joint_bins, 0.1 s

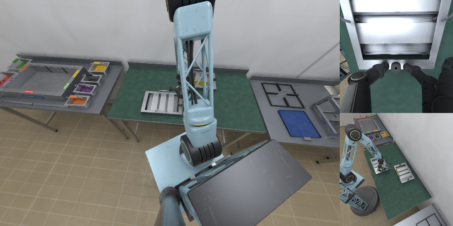R joints 5 29 -18 135 26 20 -12, 478 -165 63, -1 0 -100, 82 -57 -1, 36, tips 0 -31 175, 30 123 159, 0 28 178, -30 124 157. Torso joints 551. Base. Camera 1 173 837, 46 -23 -86, -44 -90 0

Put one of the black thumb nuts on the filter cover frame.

134 127 135 128 120 127 96 61 128 128 128 128 128 128 128 128 128 128 128 128 128 128 128 128
